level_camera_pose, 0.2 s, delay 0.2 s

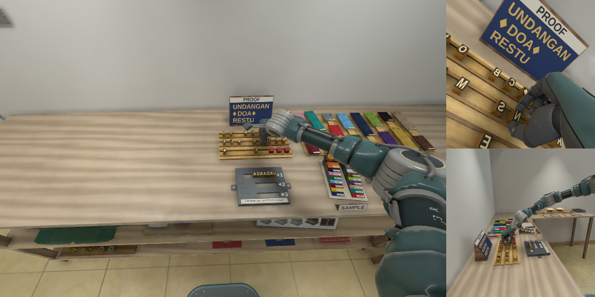R 165 616 539, 0 100 0, -1 0 100, 7, tips 15 31 124, 15 62 126, 6 44 74, -10 40 66, -21 39 59. Base. Camera 651, 0 78 62, 100 0 0
R541654385500600500499500600007t500500500i500500500m500500500r500500500l500500500 B500500500

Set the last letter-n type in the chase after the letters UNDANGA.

R541652385500600500499500600000t501510497i501490496m500500497r500500497l501500497
